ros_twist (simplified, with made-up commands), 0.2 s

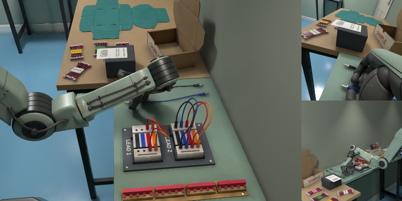R 526 229 6, -37 5 -93, 16 99 -1, 7, tips 22 38 129, 24 74 131, 8 52 89, -13 48 80. Base. Camera 516 -525 633, 8 77 -64, 100 -9 1

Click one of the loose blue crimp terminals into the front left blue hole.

twist: {linear: {x: -0.002, y: 0.001, z: -0.026}, angular: {x: 0.00, y: 0.00, z: 0.00}}
gripper: {position: 0.007}
thumb: {thumb_x: 0.000, thumb_y: 0.000, thumb_z: 0.000}
index: {index_x: 0.000, index_y: 0.000, index_z: 0.000}
middle: {middle_x: 0.000, middle_y: 0.000, middle_z: 0.000}
ring: {ring_x: 0.000, ring_y: 0.000, ring_z: 0.000}
cmd_vel: {linear: {x: 0.000, y: 0.000}, angular: {z: 0.00}}
